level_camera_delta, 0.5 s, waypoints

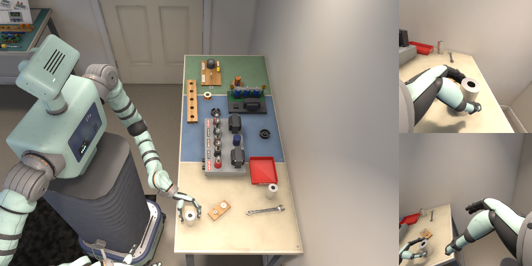R -163 993 257, 47 57 67, 82 0 -57, 81, tips 13 -10 103, 18 89 104, 3 90 105. L -33 1200 465, 21 50 -84, -97 0 -24, 56, tips 13 -5 105, 18 -73 106, 3 -74 106. Base. Camera 1262, 0 80 60, 100 0 0

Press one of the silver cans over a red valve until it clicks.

R500500500t500500500 L500500500500500500488t500493500i500505500m500509500 B500500500
